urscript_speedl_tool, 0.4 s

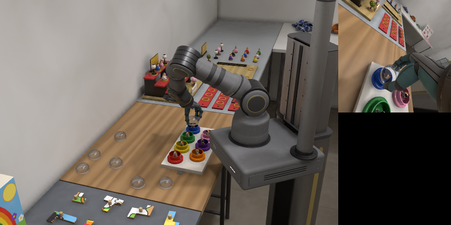R 76 860 1562, 0 100 0, 71 0 71, 45, tips 12 9 104, 18 67 105, 3 66 105. Base. Camera 936, -2 46 89, 100 3 0

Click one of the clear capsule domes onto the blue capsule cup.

speedl(in_tool([0.001, -0.008, 0.025, -0.31, 0.01, 0.00]), a=5)
rq_move(159)
set_thumb([0.000, 0.000, 0.000])
set_index([0.000, 0.000, 0.000])
set_middle([0.000, 0.000, 0.000])
set_base([0.000, 0.000, 0.000])
